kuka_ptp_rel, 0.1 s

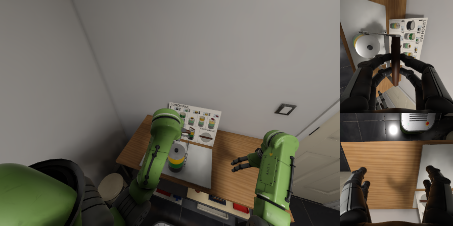R joints 14 -24 94 43 118 150 14, 467 -294 218, 0 0 -100, 0 100 0, 126, tips 18 -74 147, 18 74 147, -18 74 147, -18 -74 147. L joints -23 -30 85 95 45 -148 -109, 478 96 402, 64 -1 -77, 77 -1 64, 13, tips 19 13 146, 18 -16 146, -18 -15 146, -18 13 146. Torso joints 831. Base. Camera 114 24 826, 72 22 -65, 29 -96 0

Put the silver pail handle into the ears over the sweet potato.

L: PTP_REL {A1 0.27, A2 -0.33, A3 0.02, A4 0.04, A5 0.43, A6 0.19, A7 0.13}
L: GRIP(0.0)
